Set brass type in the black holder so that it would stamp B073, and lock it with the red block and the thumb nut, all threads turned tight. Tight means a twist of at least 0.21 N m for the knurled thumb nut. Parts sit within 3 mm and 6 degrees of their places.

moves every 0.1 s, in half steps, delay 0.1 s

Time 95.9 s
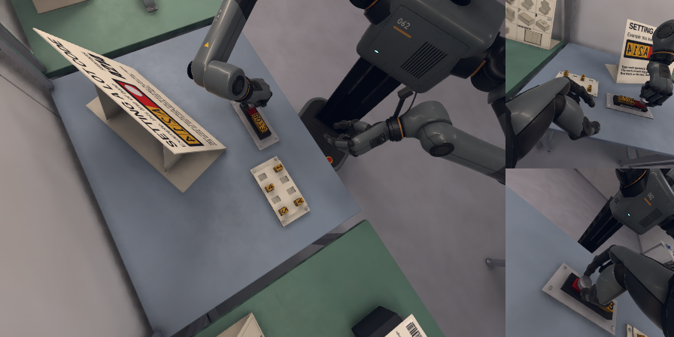C572 R517661351500600498593501536012t516527623i525565625m506545564r486542557e526596417 L576647324448568552559485579017t516477623i526430625m506456575r487460566e699622291

R497502500498548499500t500499500i500502500
Rt500498500i500502500
Rt501498500i500502500
Rt501496500i501504500
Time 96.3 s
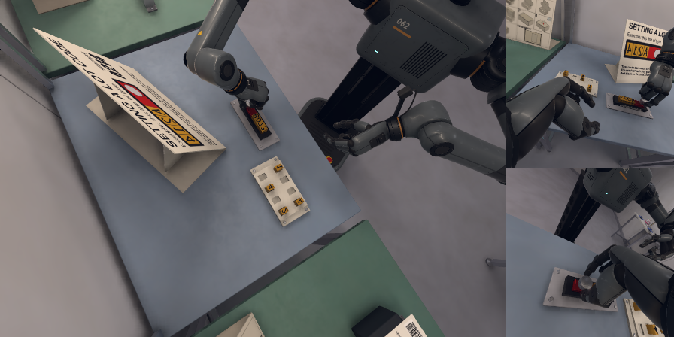C572 R517661351500600498599500515015t515525623i525567625m506545564r486542557e526595421 L575647324448568552559485579017t516477623i526430625m506456575r487460566e699622290

Ri500503500
Rm500499505r500498504
R499498502500482500500t501499500i500501500m500500506r500498506
R499498502502452501500m500500506r500498507
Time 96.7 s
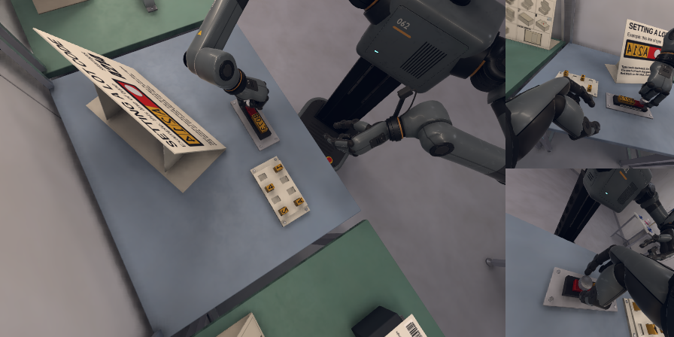C572 R517661352500600498599500517019t516522623i526571625m506544566r487541559e526595421 L575647324448568552559485579017t516477623i526430625m506456575r487460566e699622291

R503498500502424501500m500500506r500500506
R503498500502402501500m500499505r500500504
R502498501502390501500e514480453
R502496501502388501500m500500502
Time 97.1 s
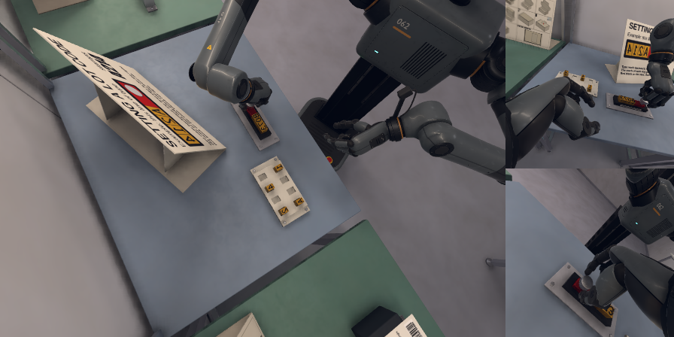C572 R517662352500600498564502577019t516522623i526571625m506544574r487540566e527594410 L575647324448568552559485579017t516477623i526430625m506456575r487460566e699622291

R502496504502386501500r500500501
R500498503503386502500
R499498504502386504500e511464513
R499498504500386503500
